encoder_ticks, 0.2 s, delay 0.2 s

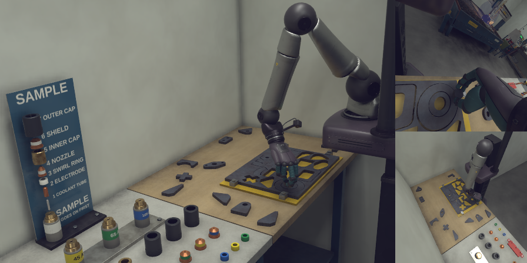R joints -54 46 -18 122 -112 -53 13, 220 254 60, 0 0 -100, -82 57 0, 19, tips 15 27 124, 24 62 126, 7 62 125, -10 41 57, -21 40 52. Torso joints 789. Base. Camera -361 1495 723, 58 -75 -33, -80 -59 -6
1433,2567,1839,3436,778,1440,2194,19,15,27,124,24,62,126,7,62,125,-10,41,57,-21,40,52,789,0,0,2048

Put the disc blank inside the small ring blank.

1497,2590,1819,3474,824,1450,2127,5,19,55,113,21,47,120,6,49,119,-10,42,56,-21,41,51,788,0,0,2048
